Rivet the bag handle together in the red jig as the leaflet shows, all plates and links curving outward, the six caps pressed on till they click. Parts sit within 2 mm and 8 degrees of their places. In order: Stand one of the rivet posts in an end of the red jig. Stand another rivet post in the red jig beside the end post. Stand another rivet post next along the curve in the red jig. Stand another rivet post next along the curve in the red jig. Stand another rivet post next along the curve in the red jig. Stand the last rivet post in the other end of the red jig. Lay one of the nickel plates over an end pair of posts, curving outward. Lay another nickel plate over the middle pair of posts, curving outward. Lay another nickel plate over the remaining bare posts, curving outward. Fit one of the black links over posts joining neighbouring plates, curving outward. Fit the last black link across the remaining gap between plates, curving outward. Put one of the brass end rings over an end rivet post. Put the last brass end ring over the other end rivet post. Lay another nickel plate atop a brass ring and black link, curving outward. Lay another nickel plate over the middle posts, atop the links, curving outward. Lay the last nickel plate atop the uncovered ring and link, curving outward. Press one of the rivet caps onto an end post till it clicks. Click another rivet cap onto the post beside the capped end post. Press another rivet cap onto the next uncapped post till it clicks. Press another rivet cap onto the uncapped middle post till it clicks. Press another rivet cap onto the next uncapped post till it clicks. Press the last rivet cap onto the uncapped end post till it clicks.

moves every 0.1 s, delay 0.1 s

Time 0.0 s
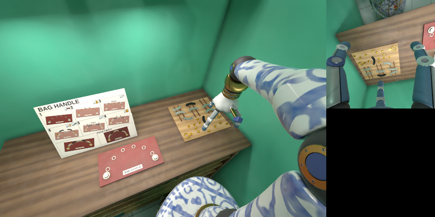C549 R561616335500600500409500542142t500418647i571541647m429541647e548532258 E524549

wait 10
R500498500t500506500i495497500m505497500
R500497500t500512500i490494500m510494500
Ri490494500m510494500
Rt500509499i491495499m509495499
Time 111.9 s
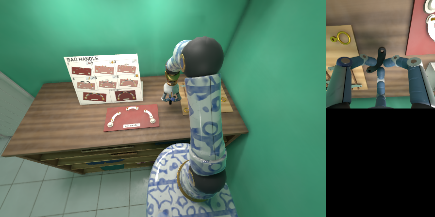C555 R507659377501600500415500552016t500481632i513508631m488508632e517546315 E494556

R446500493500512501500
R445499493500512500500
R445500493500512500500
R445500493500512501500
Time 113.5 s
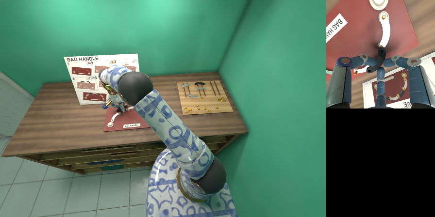C555 R435666369500600500447500585016t500481632i513508631m488508632e481567313 E494556

hold
hold
R500502500
R500505500
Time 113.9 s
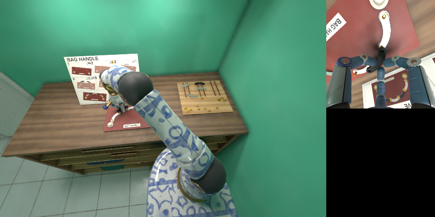C555 R435667369500600500447500585016t500481632i513508631m488508632e481567313 E494556

R500506500
R500505500
R500506500
R500507500
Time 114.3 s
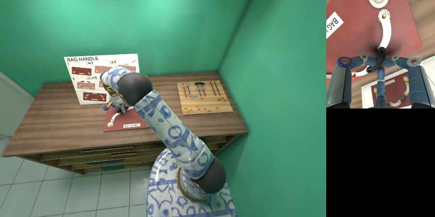C555 R435670369500600500447500585016t500481632i513508631m488508632e480568314 E494556

R500507500
R500506500
R500504500
hold
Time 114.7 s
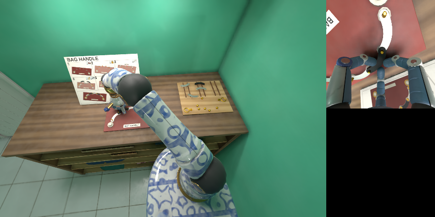C555 R435672369500600500447500585016t500481632i513508632m488508632e480570314 E494556

hold
hold
R501500500t500504498i501497500m500497499
Rt500501499i500499500m500499500
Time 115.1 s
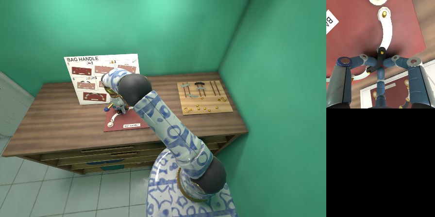C555 R435672369500600500447500585016t500481632i513508632m488508632e480569314 E494556

Rt500499500i501500500m499500500
R500498500t500498500i501501500m499501500
R500492500t500498500i502501500m498501500
R501484500t500501500i501500500m499500500
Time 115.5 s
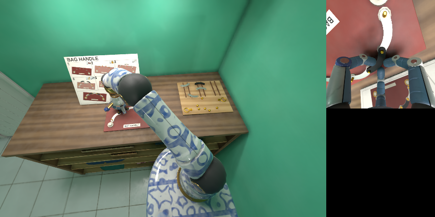C555 R435671369500600500447500585019t500479632i513509632m487509632e480569314 E494556

R505477501t500497500i505503500m494503500
R512473504t500496501i507503501m493503501
R524478509
R536486513500501500500i504502501
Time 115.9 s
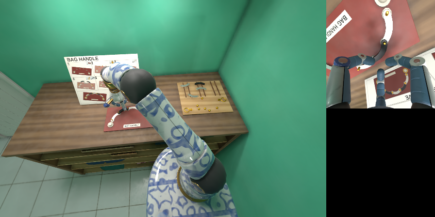C555 R441661371499600500447499585030t500476633i519511632m481511633e485562313 E494556

R544493516500503500500m498501500
R549497517500505500500
R550499518500506499500
R551499518500507499500
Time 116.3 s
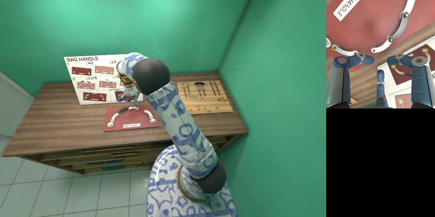C555 R461659377499600501453499588033t500475633i521512633m479512633e495556315 E494556

R551500518500507500500
R551500518500507500500e518495506
R551500518501507499500
R551499518501508499500
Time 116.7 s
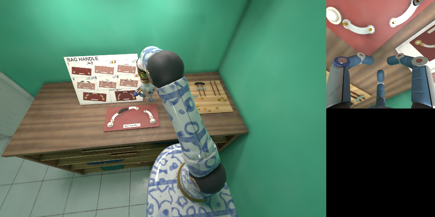C555 R483659385499600502462498593033t500475633i521512633m479512633e503554318 E494556

R551499519500508500500
R551500520500507500500
R550500521501507499500
R549500522501508499500
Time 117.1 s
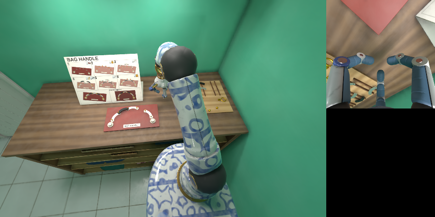C555 R505659393500600502473498596033t500475633i521512633m479512633e512555323 E494556

R548500524501508500500
R548500525500507500500
R548500526500507500500
R547500526501508500500
